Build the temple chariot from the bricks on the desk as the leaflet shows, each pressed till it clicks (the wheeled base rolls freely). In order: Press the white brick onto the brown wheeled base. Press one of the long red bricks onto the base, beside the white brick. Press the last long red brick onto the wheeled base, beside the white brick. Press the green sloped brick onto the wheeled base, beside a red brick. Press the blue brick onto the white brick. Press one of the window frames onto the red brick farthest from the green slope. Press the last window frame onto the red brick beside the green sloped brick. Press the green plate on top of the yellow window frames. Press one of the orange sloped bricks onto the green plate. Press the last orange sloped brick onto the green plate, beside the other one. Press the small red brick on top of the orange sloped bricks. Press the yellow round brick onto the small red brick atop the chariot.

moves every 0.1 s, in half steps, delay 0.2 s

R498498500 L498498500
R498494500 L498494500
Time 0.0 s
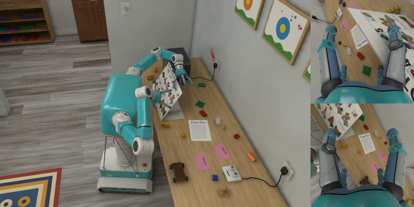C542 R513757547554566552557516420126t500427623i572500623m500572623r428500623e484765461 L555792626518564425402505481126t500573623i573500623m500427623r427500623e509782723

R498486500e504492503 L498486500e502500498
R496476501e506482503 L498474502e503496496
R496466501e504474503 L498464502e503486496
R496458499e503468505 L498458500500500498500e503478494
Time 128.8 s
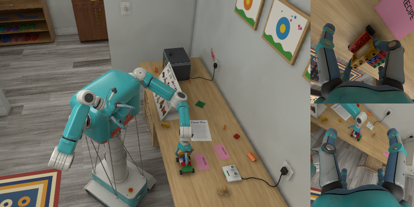C542 R462720473574566515505516402126t500427623i572500623m500572623r428500623e396732417 L547835499503600500599497516056t500538623i576500621m500468622r424500621e541781572

hold
hold
L498506501
L498512501
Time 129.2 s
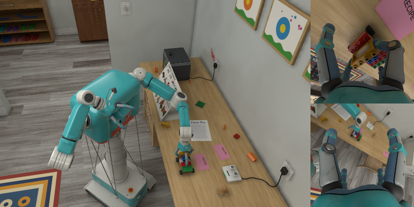C542 R461720473574566515505516401126t500427623i572500623m500572623r428500623e396732417 L547836499503600500599497516056t500538623i576500621m500468622r424500621e541781572

L499516503501500502500
L499520503
L499520503
L497522503
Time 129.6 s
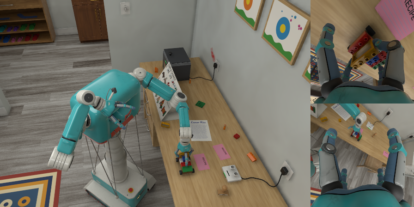C542 R461720473574566515505516401126t500427623i572500623m500572623r428500623e396732417 L547837499503600499599497516056t500538622i576500621m500468622r424500621e540781572

hold
hold
L498514505t500471489m500538479
L498508505t500489498m500515496
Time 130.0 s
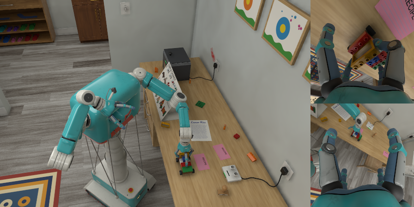C542 R461720473574566515505516401126t500427623i572500623m500572623r428500623e396732417 L547837499503600499599497516056t500538622i576500621m500469622r424500621e540781572

L500504504t500501500m500500501
L500502504t500502500m500498500
L499500503t500502500m500498500
L501496502t500503500m500497500
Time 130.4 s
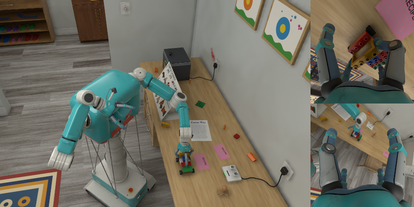C542 R461720473574566515505516401126t500427623i572500623m500572623r428500623e396732417 L547837499502600499599498516058t500540622i576500621m500468622r424500621e540781572

L500492500t500512500i509500495m500484500r491500495
L498484501499500498500t500519501i512500494m500475501r488500494
L495452504494506496500t500518501i515500491m500475501r485500491
L492418512490514491500t500510500i512500492r489500492
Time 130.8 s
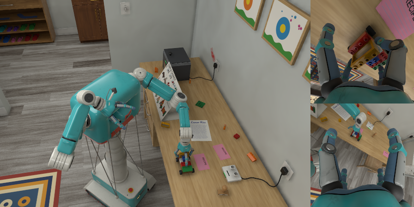C542 R462720473574566515505516401126t500427623i572500623m500572623r428500623e396732417 L547837500502600500599498516066t500543622i576500621m500464622r424500621e540781572

L484404533482528484500i508500494r493500494
L473404550477542475500i505500496m500498499r495500496e536478585
L469412561474550470500
L467420562477550466500
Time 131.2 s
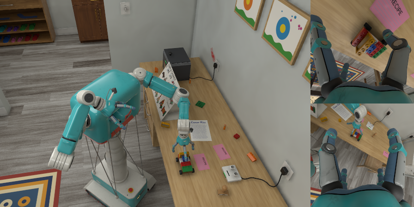C542 R462720473574566515505517402126t500427623i572500623m500572623r428500623e396732417 L546822502509599491600492505111t500563623i594500611m500438624r407500611e545776579

L467426560478548464500i501500499
L469430556483544464500
L474442546487534469500
L479456533489526474500r500500499
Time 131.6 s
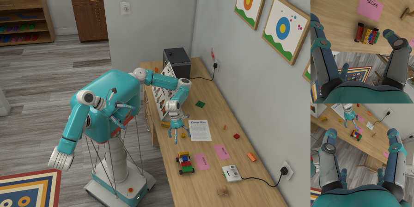C542 R461720473574566515505517402126t500427623i572500623m500572623r428500623e396732417 L540806513524592470592468476112t500563623i596500609m500438623r404500609e551770599

L488478518495514487500
L496492506r499500499
L498498501500500500500r498500498
L500498500r498500498
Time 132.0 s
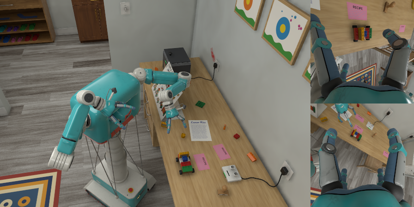C542 R461720473574566515505516402126t500427623i572500623m500572623r428500623e396732417 L536794522534582454574446460112t500563623i595500610m500438623r406500610e552765609

Lr497500497 B499500501
Lr498500498 B494500510
B485500527
B475500544
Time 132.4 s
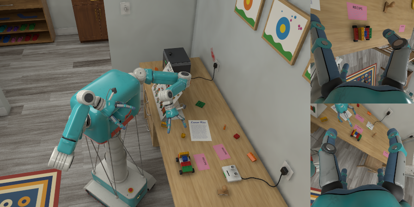C542 R461720473574566515505516401126t500427623i572500623m500572623r428500623e396732418 L536794522534582454574446460112t500563623i595500610m500438623r407500611e552765609

R494496507 L494494507r498500498 B468501555
R497496503 B466502563
L501498502 B468503566
Lr498500498 B472504563
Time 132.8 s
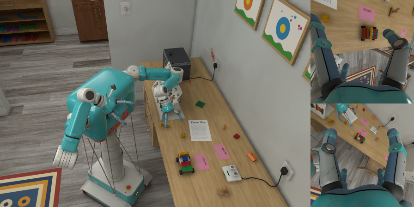C542 R460720482572566522515516403126t500427623i572500623m500572623r428500623e401732420 L529794538539582457578446467112t500563623i595500610m500438623r407500612e537765626

B480505553
Lr498500498 B491506539
L504500497
L506502497
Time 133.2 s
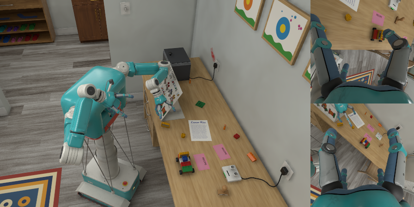C542 R458719493569566531527516405126t500427623i572500623m500572623r428500623e408732424 L520794557544582462581446477112t500563623i595500610m500438623r409500613e517765645

R493498495 L497496494
hold
hold
hold
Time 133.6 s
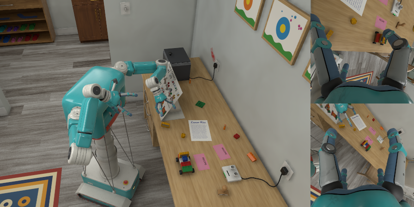C542 R462720495567566534531517406126t500427623i572500623m500572623r428500623e414732424 L521794562545582464582446481112t500563623i595500610m500437623r410500614e513765650

hold
hold
hold
L501534504510500513500 B500500500
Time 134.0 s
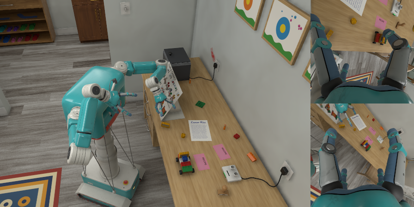C542 R462720495567566534531516406126t500427623i572500623m500572623r428500623e414732424 L521794562545582464582446481112t500563623i595500610m500437623r410500614e513765650

L503570508522500527500
L505592509529500535500
L502598512531502536500
L500596512529502537500
